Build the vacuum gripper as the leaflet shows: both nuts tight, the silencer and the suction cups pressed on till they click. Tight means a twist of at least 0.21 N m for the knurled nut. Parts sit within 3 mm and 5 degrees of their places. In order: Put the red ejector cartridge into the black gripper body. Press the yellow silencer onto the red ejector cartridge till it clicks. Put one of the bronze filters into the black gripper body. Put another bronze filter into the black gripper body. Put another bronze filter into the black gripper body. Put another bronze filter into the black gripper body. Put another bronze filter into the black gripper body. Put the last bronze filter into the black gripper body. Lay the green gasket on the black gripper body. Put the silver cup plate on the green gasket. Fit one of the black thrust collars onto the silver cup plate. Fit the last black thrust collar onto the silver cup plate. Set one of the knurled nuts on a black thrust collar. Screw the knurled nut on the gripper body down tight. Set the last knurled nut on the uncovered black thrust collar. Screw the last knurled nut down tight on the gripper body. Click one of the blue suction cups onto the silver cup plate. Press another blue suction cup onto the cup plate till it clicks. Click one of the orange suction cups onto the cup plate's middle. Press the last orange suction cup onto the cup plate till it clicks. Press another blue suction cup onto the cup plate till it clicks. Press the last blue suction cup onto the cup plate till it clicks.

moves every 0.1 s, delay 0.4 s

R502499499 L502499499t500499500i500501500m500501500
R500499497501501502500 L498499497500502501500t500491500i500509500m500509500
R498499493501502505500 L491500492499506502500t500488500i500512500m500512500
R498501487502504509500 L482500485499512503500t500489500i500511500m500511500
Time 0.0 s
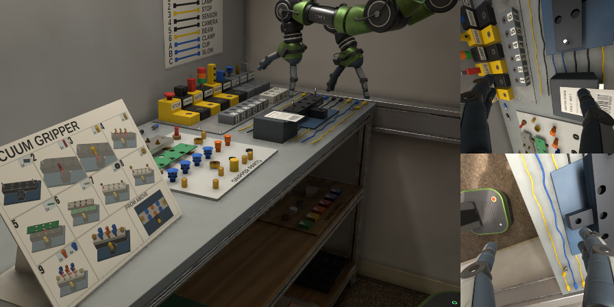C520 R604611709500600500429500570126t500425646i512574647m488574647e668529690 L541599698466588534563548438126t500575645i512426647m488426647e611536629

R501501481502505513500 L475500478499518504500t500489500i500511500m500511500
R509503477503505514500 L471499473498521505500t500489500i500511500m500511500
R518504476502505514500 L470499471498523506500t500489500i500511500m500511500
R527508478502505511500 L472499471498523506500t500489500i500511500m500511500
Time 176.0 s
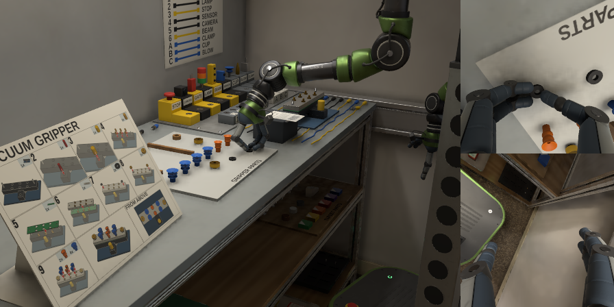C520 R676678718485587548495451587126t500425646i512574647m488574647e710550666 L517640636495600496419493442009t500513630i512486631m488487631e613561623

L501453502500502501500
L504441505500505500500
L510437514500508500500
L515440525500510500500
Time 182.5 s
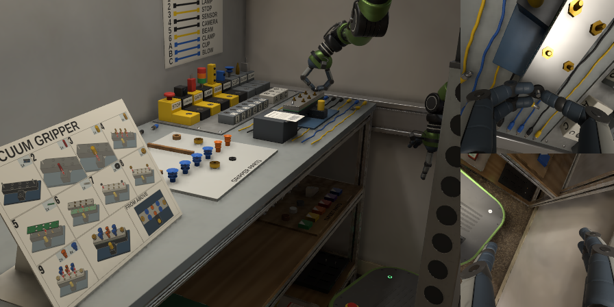C520 R676678718485587547495451587126t500425646i512574647m488574647e710550666 L583623759492600501401492506009t500513630i512487631m488488631e608547674

Lt500499500i500501500m500501500
Lt500502500i500498500m500498500
Lt500503500i500497500m500497500
Lt500505500i500495500m500495500
Lt500506500i500495500m500494500
Lt500504500
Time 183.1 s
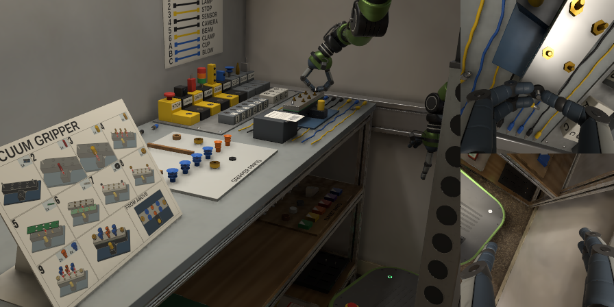C520 R676678718485587547495451587126t500425646i512574647m488574647e710550666 L583624759492600501401492506009t500514630i512487631m488488631e608547674

hold
hold
hold
hold
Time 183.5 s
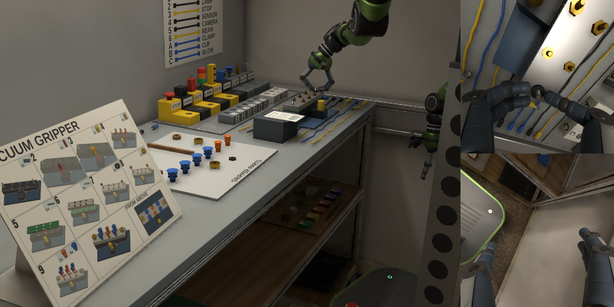C520 R677678718485587547495451587126t500425646i512574647m488574647e710550666 L583624759492600501401492506019t500519630i512482631m488483631e608547674

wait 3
L500493499
L500481499
L497469492500499500500t500501500i500499500m500499500
L490461481500498500500
L482464465500497500500
L474474452500496500500
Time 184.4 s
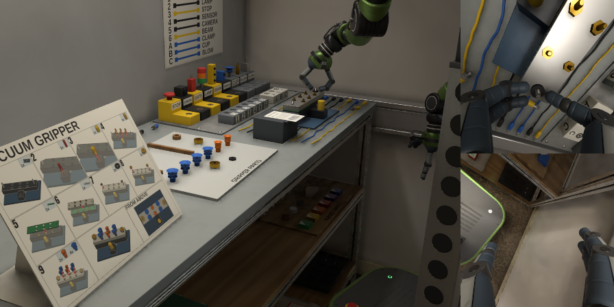C520 R676678718485587547495451587126t500425646i512574647m488574647e710550666 L583623759492600501401492506022t500520630i512481631m488481631e608547674

L468486443500495500500
L466494439499495500500
L465498438499495500500
L465500439499496500500
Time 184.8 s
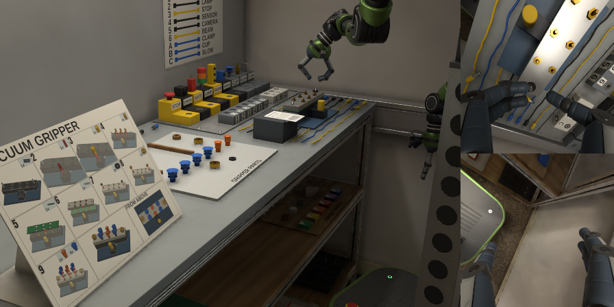C520 R677678718485587547495451587126t500425646i512574647m488574647e710550666 L580611753492600502400492503024t500521630i512480631m488480631e607551667

L465500439500496500500
L466500439500496500500
L466500438500495500500
L466500439499495500500
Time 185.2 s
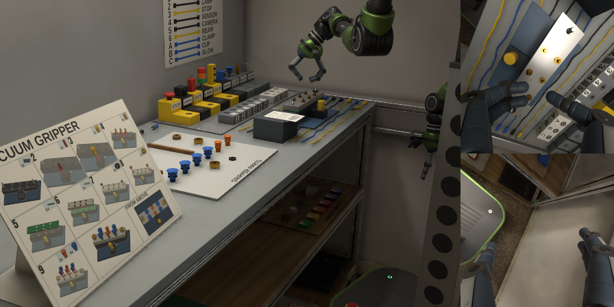C520 R676678718485587547495451587126t500425646i512574647m488574647e710550666 L569609733492600501400492498024t500521630i512480631m488480631e606557650

L466500439499495501500
L466500439499496501500
L466500439499496501500
L466500439500496500500
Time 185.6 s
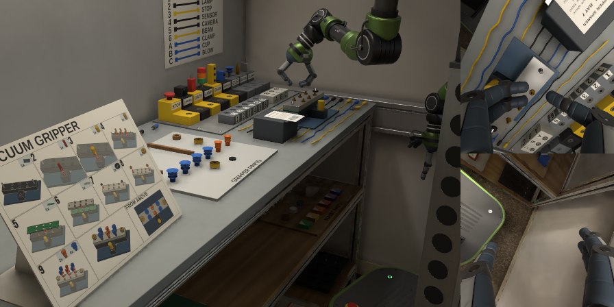C520 R676678718485587547495451587126t500425646i512574647m488574647e710550666 L557609712493600501401493493024t500521630i512480631m488480631e607560634

L466499439500495501500
L467500439500495501500
L466499440499495501500
L466500440499496500500
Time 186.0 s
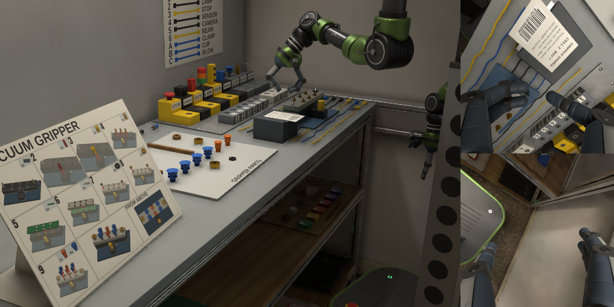C520 R676678718485587548495451587126t500425646i512574647m488574647e710550666 L546609692493600500401493488024t500521630i512480631m488480631e611561622

L466500440499496500500
L466500440499496501500
L466499440499495501500
L466500439499495501500
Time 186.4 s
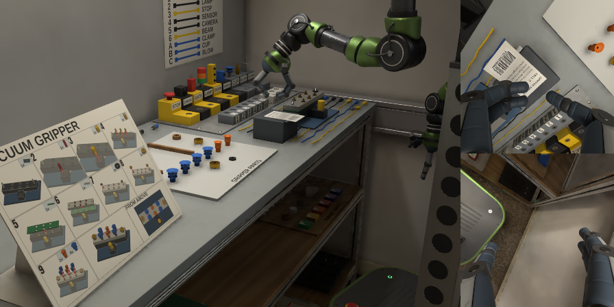C520 R676678718485587548495451587126t500425646i512574647m488574647e710550666 L535609671493600500402493483024t500521630i512480631m488480631e618560616

L465500439499495501500
L465501439499496500500
L466506441499496500500
L467516444500496500500
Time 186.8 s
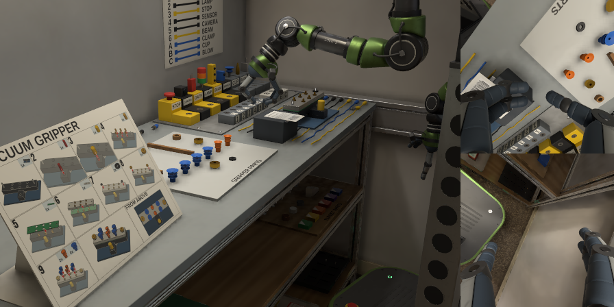C520 R676678718485587548495451587126t500425646i512574647m488574647e710550666 L525609654493600499403493479024t500521630i512480631m488480631e622560618

L472530452500496501500
L478545463
L486551476
L493546488
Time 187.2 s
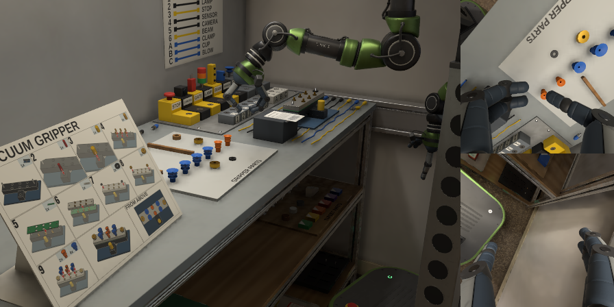C520 R676678718485587548495451587126t500425646i512574647m488574647e710550666 L514609633494600499404494474024t500521630i512480631m488480631e619561622

L498533496
hold
hold
hold
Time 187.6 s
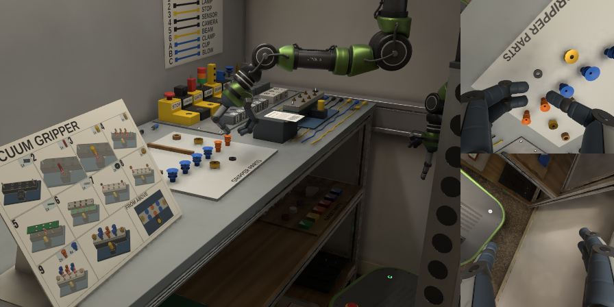C520 R676678718485587548495451587126t500425646i512574647m488574647e710550666 L506622619494600499405493470024t500521630i512480631m488480631e612561624

hold
L500500500
hold
hold
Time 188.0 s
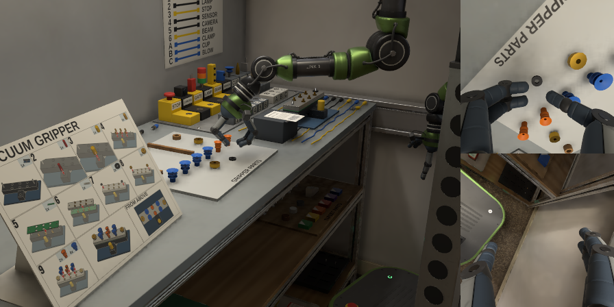C520 R676678718485587548495451587126t500425646i512574647m488574647e710550666 L505630618493600499405493470024t500521630i512480631m488480631e611561624

hold
hold
hold
L501500501
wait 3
L500508500
L500517499
L499523499
L500522499
L500517500
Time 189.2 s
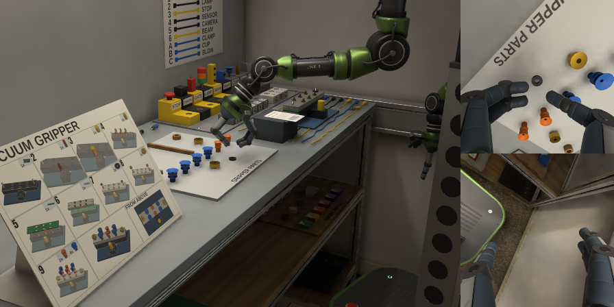C520 R676678718485587548495451587126t500425646i512574647m488574647e710550666 L505631619493600498405493470024t500521630i512480631m488480631e611561624

L501512500
hold
L501503500
hold
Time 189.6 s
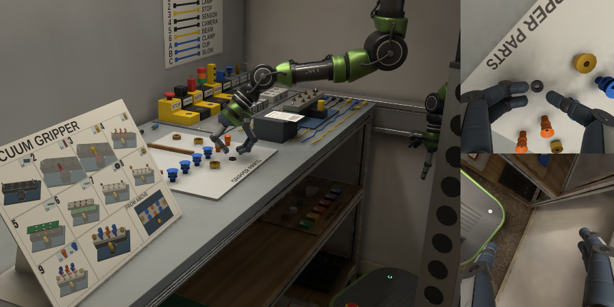C520 R676678718485587548495451587126t500425646i512574647m488574647e710550666 L505636618493600498405493470024t500521630i512480631m488480631e609561624

Lt500495500i500505500m500505500
Lt500494500
Li500505500m500505500
Lt500494500i500506500m500506500
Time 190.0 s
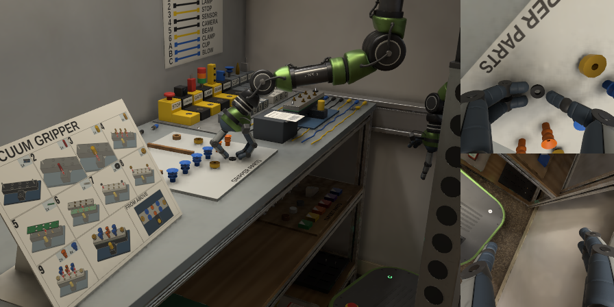C520 R676678718485587548495451587126t500425646i512574647m488574647e710550666 L505640618493600498405493470024t500521630i512480631m488480631e608561624

Lt500494500i500506500m500505500
Lt500494500i500506500m500505500
Lt500494499i500501499m500501499
L501500500t500498498i500502498m500502498
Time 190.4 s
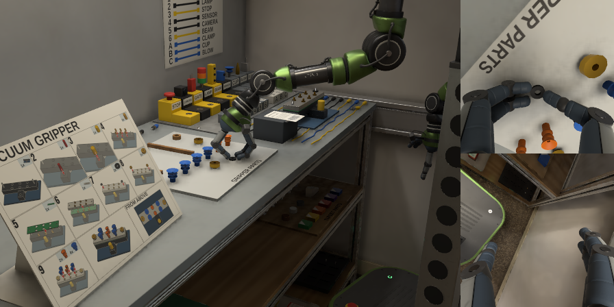C520 R676678718485587548495451587126t500425646i512574647m488574647e710550666 L505640618493600498405493470016t500517630i512484631m488484631e608561624

Lt500496497i500504497m500504497
Lt500495496i500506497m500506497
Lt500494496i500506497
hold
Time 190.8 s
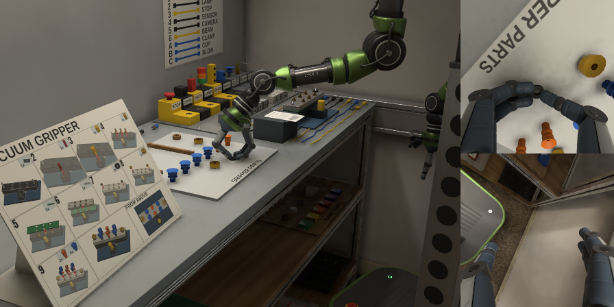C520 R676678718485587548495451587126t500425646i512574647m488574647e710550666 L505640618493600498405493470008t500512631i512487632m488487632e608561624

hold
Lt500497498i500503499m500503499
Lt500500501i500501500m500500501
Lt500502500i500498500m500498500
Lt500503500i500497500m500497500
Lt500505500i500495500m500495500
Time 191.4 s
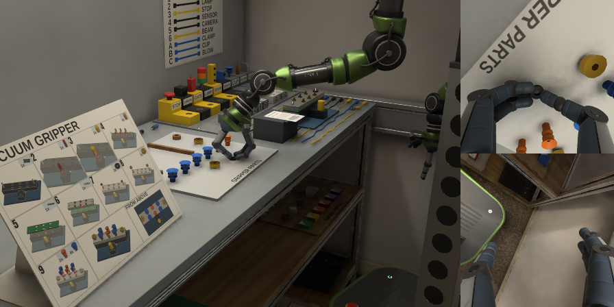C520 R676678718485587548495451587126t500425646i512574647m488574647e710550666 L505640618493600498405493470008t500512630i512487631m488487631e608561624

Lt500509500i500492500m500492500
Lt500507500i500495500m500495500
Li500497499m500497499
hold
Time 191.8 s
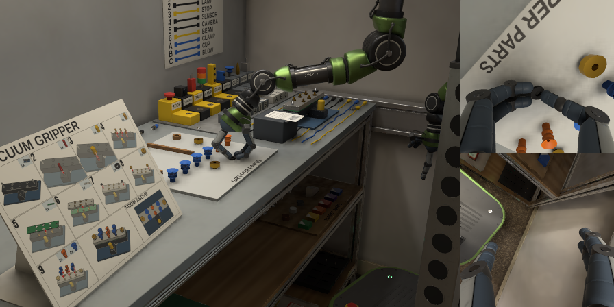C520 R676678718485587548495451587126t500425646i512574647m488574647e710550666 L505640618493600498405493470011t500514630i512485631m488485631e608561624

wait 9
L501490500
L501472500
L501465500
L501473500
